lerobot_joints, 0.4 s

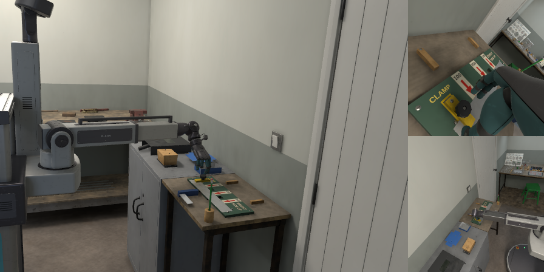R joints -10 89 202 -37 -87 89, 763 13 75, 1 1 -100, 22 -98 -1, 56, tips 9 4 122, 24 75 122, 6 75 123, -8 31 78, -19 32 70. Torso joints 688. Base. Camera -12 -1730 739, 39 89 -24, 92 -38 7
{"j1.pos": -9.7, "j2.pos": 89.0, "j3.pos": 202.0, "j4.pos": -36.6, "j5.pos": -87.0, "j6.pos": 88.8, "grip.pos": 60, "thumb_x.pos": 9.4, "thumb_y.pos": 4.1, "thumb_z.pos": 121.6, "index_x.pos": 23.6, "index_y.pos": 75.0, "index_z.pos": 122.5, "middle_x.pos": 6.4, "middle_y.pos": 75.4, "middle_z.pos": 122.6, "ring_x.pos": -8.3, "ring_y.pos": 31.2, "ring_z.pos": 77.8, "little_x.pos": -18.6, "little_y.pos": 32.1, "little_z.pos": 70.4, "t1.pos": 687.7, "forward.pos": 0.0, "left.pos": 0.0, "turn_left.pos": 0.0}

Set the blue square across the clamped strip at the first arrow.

{"j1.pos": -5.7, "j2.pos": 90.0, "j3.pos": 146.5, "j4.pos": -37.0, "j5.pos": -89.6, "j6.pos": 89.1, "grip.pos": 44, "thumb_x.pos": 15.2, "thumb_y.pos": 18.1, "thumb_z.pos": 121.7, "index_x.pos": 23.5, "index_y.pos": 73.8, "index_z.pos": 122.5, "middle_x.pos": 6.5, "middle_y.pos": 74.1, "middle_z.pos": 122.5, "ring_x.pos": -8.4, "ring_y.pos": 31.2, "ring_z.pos": 77.6, "little_x.pos": -18.1, "little_y.pos": 32.3, "little_z.pos": 70.6, "t1.pos": 687.8, "forward.pos": 0.1, "left.pos": -0.1, "turn_left.pos": 0.0}
